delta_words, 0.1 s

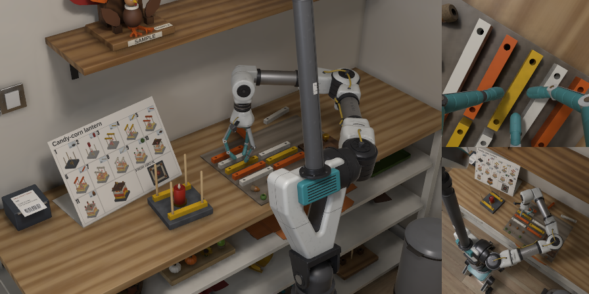R 70 1430 2007, 0 100 -1, -59 0 80, 35, tips 0 -24 199, 21 12 200, -20 12 199. Base. Camera 1482, 0 57 82, 100 0 0

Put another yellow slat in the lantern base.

R left 2 down 11 near 1 close 1t500501499i499500499m500500500 B500500500
